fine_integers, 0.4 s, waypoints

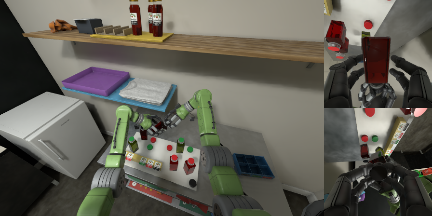R 627 -56 291, -1 70 -72, -98 15 16, 23, tips 18 -18 145, 18 22 146, -18 19 146, -18 -15 146. L 626 -3 244, 17 -72 -67, 99 11 13, 58, tips 18 37 147, 18 -38 147, -18 -38 147, -18 37 147. Base. Camera 121 -3 833, 76 -2 -65, -3 -100 0
62655,-5581,29115,-16006,19819,8150,2348,1850,-1765,14547,1842,2183,14586,-1842,1939,14557,-1842,-1540,14592,62576,-313,24379,16356,17329,-5801,5826,1842,3663,14686,1842,-3763,14673,-1842,-3760,14659,-1842,3694,14675,0,0,0

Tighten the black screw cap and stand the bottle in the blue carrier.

62644,-5596,29185,-15986,19795,8187,861,1734,161,13659,2142,-788,13301,-1542,-1026,13077,-1542,1338,13104,62575,-290,24387,16355,17329,-5803,4960,1842,2773,14689,1842,-3713,14630,-1842,-3534,14668,-1842,2892,14678,14,-3,0
